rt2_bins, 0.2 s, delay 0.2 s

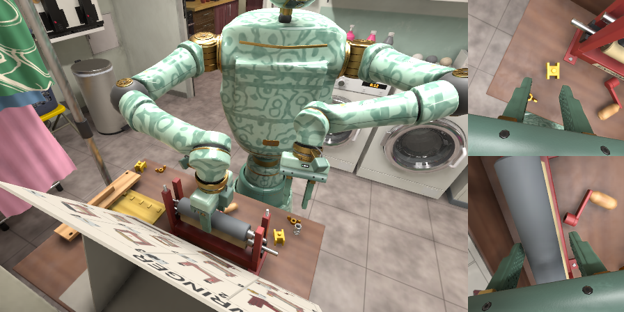R 512 -147 120, -1 -1 -100, -94 35 1, 60. L 453 54 135, 38 -8 -92, -12 -99 4, 38. Base. Camera 868 -63 619, -77 -8 -64, -11 99 1

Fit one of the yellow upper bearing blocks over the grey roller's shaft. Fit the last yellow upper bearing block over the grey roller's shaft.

0 125 120 157 128 128 140 116 138 120 116 132 158 143 142 128 128 128
